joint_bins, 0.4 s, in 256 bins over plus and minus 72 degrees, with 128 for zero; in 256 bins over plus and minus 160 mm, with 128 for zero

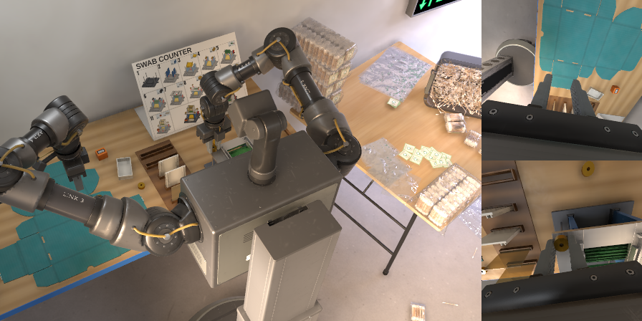R joints 104 11 -120 103 -60 7 -6, 492 -108 127, 0 0 -100, 11 -99 0, 22. L joints 138 53 -126 127 -78 25 66, 410 370 312, 0 0 -100, 100 -3 0, 32. Torso joints 745. Base. Camera -602 486 1557, 54 -35 -77, -49 -87 5

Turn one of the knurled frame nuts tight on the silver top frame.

122 131 138 127 118 124 212 0 128 128 128 128 128 128 128 75 128 128 128 128
